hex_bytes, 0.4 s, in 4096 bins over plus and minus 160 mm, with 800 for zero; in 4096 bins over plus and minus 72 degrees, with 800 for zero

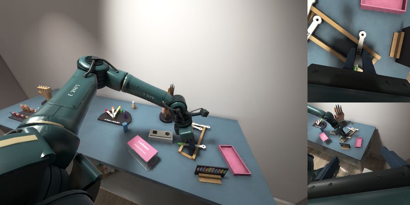R 378 84 -43, -13 56 82, 97 -12 23, 110. L 169 410 337, 40 92 -6, -15 0 -99, 19. Base. Head 35 31. Camera 440, 0 51 86, 100 0 0

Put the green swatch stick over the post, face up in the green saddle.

8008008008008008000007F88068108017FE7FCD3C800800800800800
